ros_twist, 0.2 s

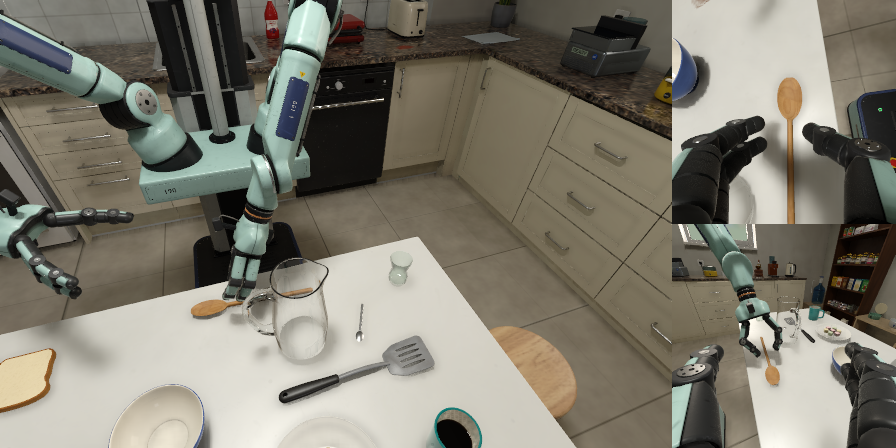R 550 -270 232, 38 88 -29, 91 -40 -3, 152, tips 0 -92 177, 15 90 178, -15 90 178. L 581 -41 75, 18 -44 -88, -98 2 -21, 47, tips 0 36 177, 15 -34 178, -15 -34 178. Camera 1151 3 720, -71 25 -66, 32 95 2

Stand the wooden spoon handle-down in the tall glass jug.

right_twist: {linear: {x: 0.000, y: 0.000, z: 0.000}, angular: {x: 0.00, y: 0.00, z: 0.00}}
right_gripper: {position: 0.152}
right_thumb: {thumb_x: 0.000, thumb_y: 0.000, thumb_z: 0.000}
right_index: {index_x: 0.000, index_y: 0.000, index_z: 0.000}
right_middle: {middle_x: 0.000, middle_y: 0.000, middle_z: 0.000}
left_twist: {linear: {x: 0.004, y: -0.076, z: -0.013}, angular: {x: 0.48, y: 0.17, z: -0.01}}
left_gripper: {position: 0.048}
left_thumb: {thumb_x: 0.000, thumb_y: 0.000, thumb_z: 0.000}
left_index: {index_x: 0.000, index_y: 0.000, index_z: 0.000}
left_middle: {middle_x: 0.000, middle_y: 0.000, middle_z: 0.000}
